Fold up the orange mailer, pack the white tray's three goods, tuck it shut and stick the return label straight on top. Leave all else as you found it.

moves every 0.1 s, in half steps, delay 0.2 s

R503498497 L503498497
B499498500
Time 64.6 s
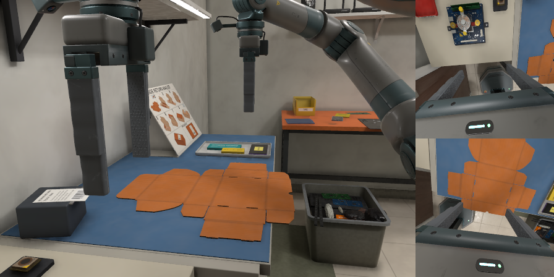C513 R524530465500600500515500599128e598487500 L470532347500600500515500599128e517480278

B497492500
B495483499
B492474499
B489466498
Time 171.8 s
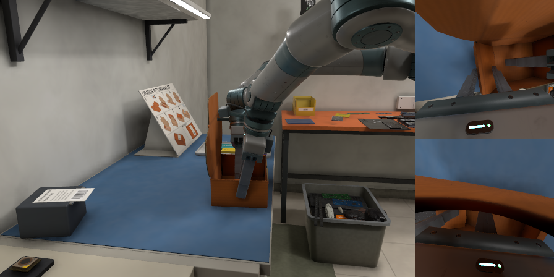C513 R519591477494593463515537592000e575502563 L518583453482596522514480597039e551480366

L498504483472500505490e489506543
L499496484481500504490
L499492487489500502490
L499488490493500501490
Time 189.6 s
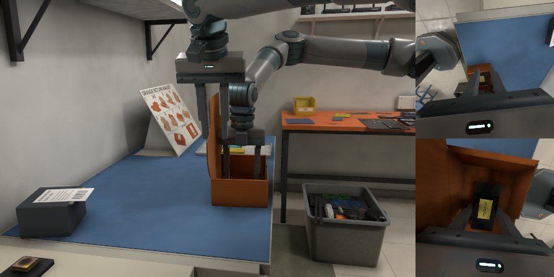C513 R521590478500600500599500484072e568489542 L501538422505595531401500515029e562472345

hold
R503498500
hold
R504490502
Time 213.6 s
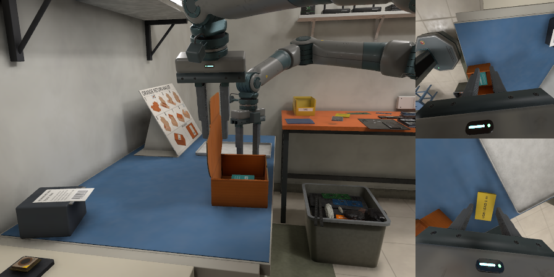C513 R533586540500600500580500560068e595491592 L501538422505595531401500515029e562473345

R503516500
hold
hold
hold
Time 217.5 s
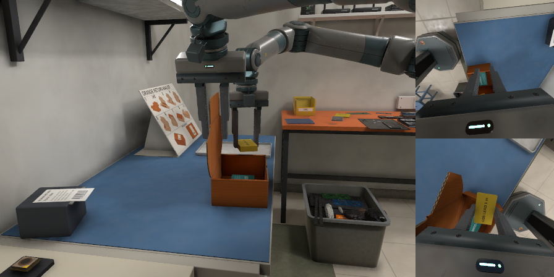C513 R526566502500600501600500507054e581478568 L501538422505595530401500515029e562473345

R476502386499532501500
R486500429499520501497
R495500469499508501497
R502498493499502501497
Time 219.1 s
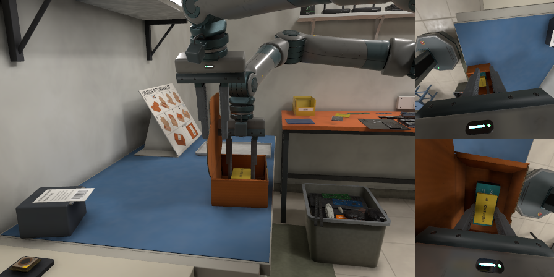C513 R521583478500600500599500484054e569488543 L501538422505595531401500515029e562472345

R501502501500500500510
hold
hold
hold
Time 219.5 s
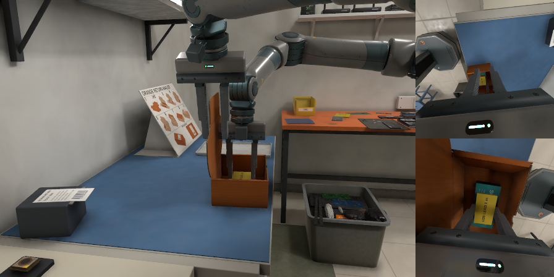C513 R521585478500600500599500484054e569490543 L501538422505595531401500515029e562472345

hold
hold
R503490503
R503456503e503472497
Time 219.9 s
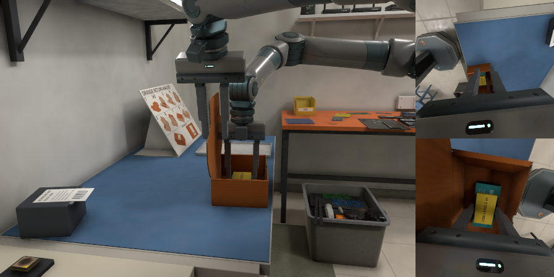C513 R521585478500600500599500484064e569490543 L501538422505595531401500515029e562472345

R503414500
R503384500
R506370500500500500497
R506368503500500500497
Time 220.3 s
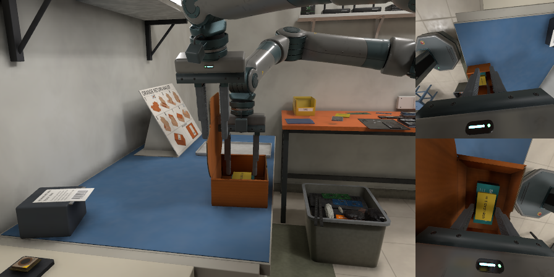C513 R521577478500600500599500484064e569486544 L501538422505595531401500515029e562472345

R504368504500500503497
R503368509501500507500
R502368511502500511497
R498368515504500519500e532420508
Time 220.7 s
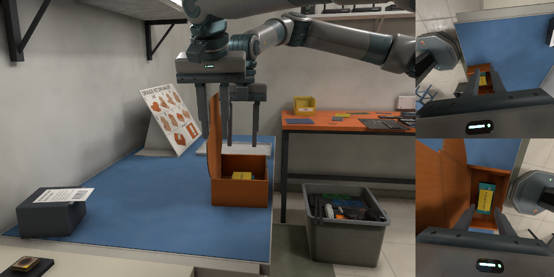C513 R521556478498600500599502484058e572474545 L501538422505595531401500515029e562472345

R494368520503500521497e536420510
R484370523503500524500e538424508
R472378526505500526497
R448402529505500526500
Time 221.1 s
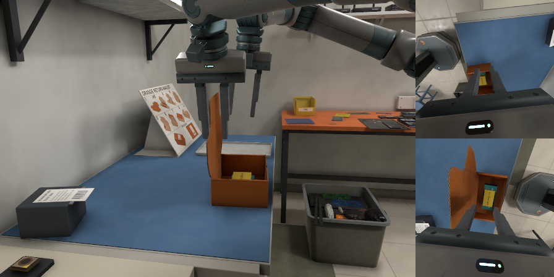C513 R520534481488599502598512484052e578460547 L501538422505595531401500515029e562472345

R431430531505500523497
R435458527504500519500
R453476520502500514497
R477488510
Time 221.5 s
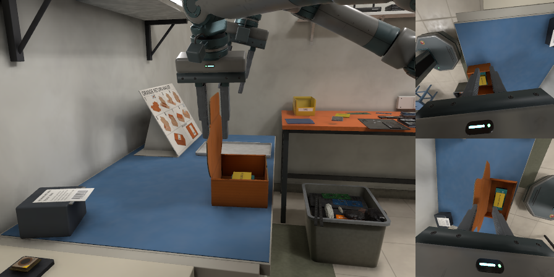C513 R511519485475597504595525485046e583452548 L501538422505595531401500515029e562473345

R491494505501500504497
R500496503
hold
hold
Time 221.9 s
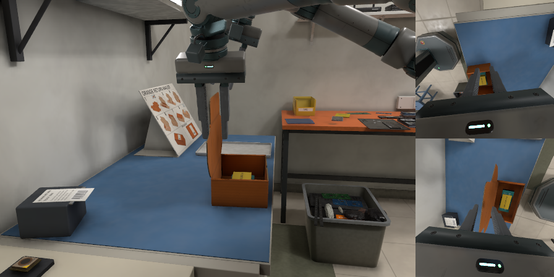C513 R506517487471595505594530485040e583451548 L501538422505595531401500515029e562472345

R490540504500498500500
R479576506500496500494
R476586506
R483564505499498499492
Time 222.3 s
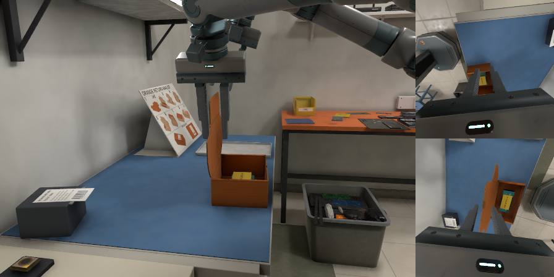C513 R505520487471595505594530485034e583452548 L501538422505595531401500515029e562472345

R504536502
R523516498499500501474
R526506498
R517500501
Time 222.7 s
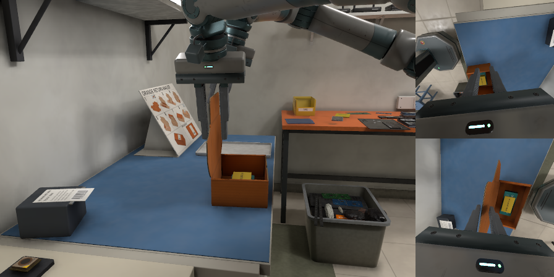C513 R503531487471596504595529486013e579459548 L500538422505595531401500515029e562472345

hold
R504500502500500503500
R507502502502500511500
R513506502505502526500e515478513
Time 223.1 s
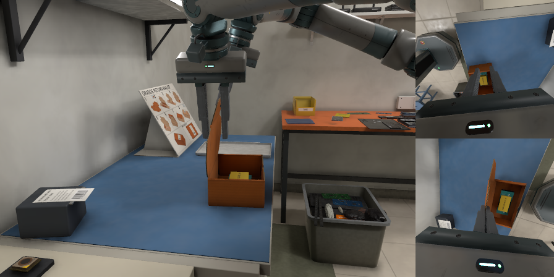C513 R505531487471596504595529486002e580458549 L501538422505595531401500515029e562472345

R523510501508502547500
R533514500512502566500
R535520500513500575500
R534522498514498580500
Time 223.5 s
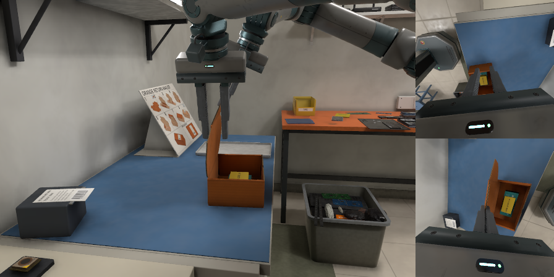C513 R507532487455589507588545487002e582455552 L501538422505595531401500515029e562472345

R527524497514498583500
R520526498513498584500
R516526496513498584500
R512526495513498581500
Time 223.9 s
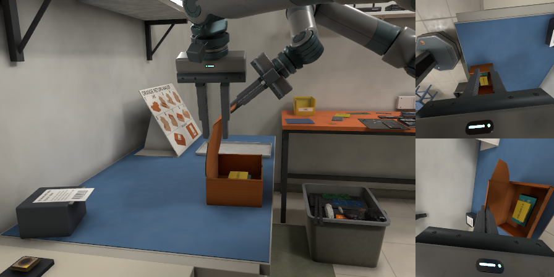C513 R512534487419557513557582491002e584451551 L501538421505595531401500515029e562472345

R512526495511498574500e439588385
R510520493509498557500e461548373
R506512495505498531500e484504392
R497498497498500489500e517444465
